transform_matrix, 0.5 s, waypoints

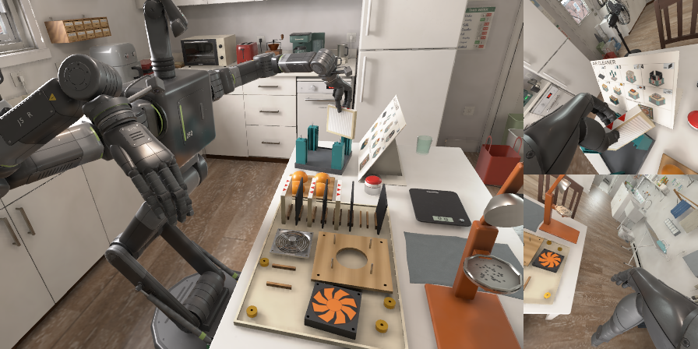R 275 -456 1160, 0 0 -100, 94 -34 0, 96, tips 15 -12 123, 21 106 124, 4 106 125, -13 107 122, -28 104 102. L 478 465 1050, 1 0 -100, -54 -84 0, 10, tips 15 -34 124, 24 -59 126, 6 -59 125, -10 -43 56, -22 -42 51. Base. Camera 600 -840 1452, -31 83 -47, 95 32 -6
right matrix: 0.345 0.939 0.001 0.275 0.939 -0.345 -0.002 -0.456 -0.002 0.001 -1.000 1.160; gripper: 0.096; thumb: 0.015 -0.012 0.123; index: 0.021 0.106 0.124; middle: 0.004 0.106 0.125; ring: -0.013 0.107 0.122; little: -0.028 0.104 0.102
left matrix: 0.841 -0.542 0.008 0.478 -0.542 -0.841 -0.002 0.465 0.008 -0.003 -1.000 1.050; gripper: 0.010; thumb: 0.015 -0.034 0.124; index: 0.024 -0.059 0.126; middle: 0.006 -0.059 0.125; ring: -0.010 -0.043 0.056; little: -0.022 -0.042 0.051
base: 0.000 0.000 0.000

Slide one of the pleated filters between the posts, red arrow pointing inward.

right matrix: 0.345 0.939 0.000 0.275 0.939 -0.345 -0.002 -0.455 -0.002 0.000 -1.000 1.160
left matrix: 0.993 -0.119 0.003 0.410 -0.119 -0.993 0.001 0.642 0.003 -0.001 -1.000 1.047; gripper: 0.000; thumb: 0.015 -0.046 0.121; index: 0.023 -0.053 0.124; middle: 0.006 -0.053 0.123; ring: -0.010 -0.043 0.055; little: -0.021 -0.042 0.051
